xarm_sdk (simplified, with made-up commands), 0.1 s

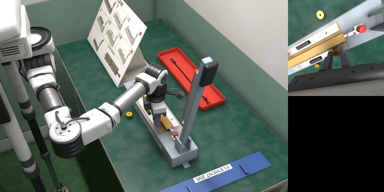R 612 -177 91, 0 1 -100, -7 -100 -1, 24. Base. Camera 359 -1028 1055, 17 71 -69, 96 -27 -3
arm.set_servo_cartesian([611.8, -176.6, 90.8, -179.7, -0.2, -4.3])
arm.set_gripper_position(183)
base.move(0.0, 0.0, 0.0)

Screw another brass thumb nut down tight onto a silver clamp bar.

arm.set_servo_cartesian([611.8, -176.6, 90.8, -179.7, -0.2, -34.8])
arm.set_gripper_position(136)
